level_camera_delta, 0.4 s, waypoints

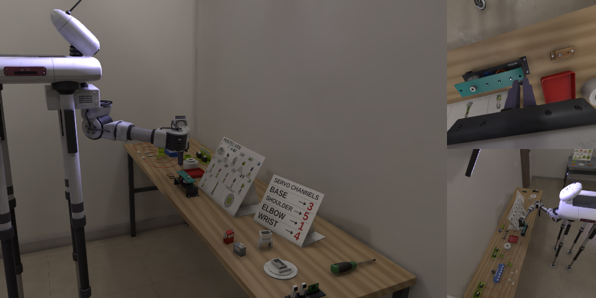R -213 619 1939, 0 100 0, -41 0 91, 8. Base. Camera 741, 1 27 96, 100 -3 0

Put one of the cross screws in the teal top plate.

R502518497500496500493 B500500500
